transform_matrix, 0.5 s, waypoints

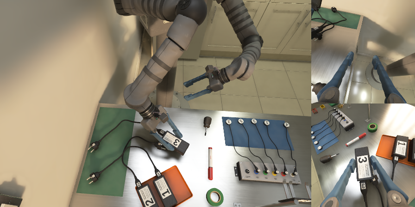R 619 -278 85, 60 38 -71, 52 -85 -1, 49. L 423 -105 91, -35 -68 -64, -89 45 0, 64. Camera 854 -462 814, -50 22 -84, 41 91 0
right matrix: 0.609 0.523 0.596 0.619 0.365 -0.852 0.375 -0.278 0.704 -0.011 -0.710 0.085; gripper: 0.049
left matrix: -0.295 -0.891 -0.345 0.423 -0.571 0.454 -0.684 -0.105 0.766 -0.005 -0.643 0.091; gripper: 0.064

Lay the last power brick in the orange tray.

right matrix: 0.704 0.114 0.701 0.738 0.080 -0.993 0.081 -0.311 0.706 -0.001 -0.709 0.075; gripper: 0.039
left matrix: -0.293 -0.889 -0.353 0.423 -0.572 0.459 -0.680 -0.105 0.766 0.003 -0.643 0.091
